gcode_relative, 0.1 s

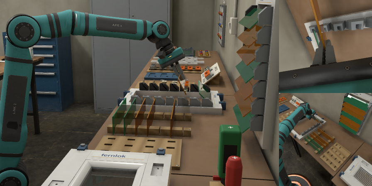R 799 104 152, 45 -18 -88, -83 27 -48, 4. Base. Camera 393 -1343 483, 14 96 -26, 99 -15 -1

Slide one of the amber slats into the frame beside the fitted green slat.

G91 G1 X4.6 Y22.1 Z-0.7 A-1.2 B-3.0 C0.0 S0.0
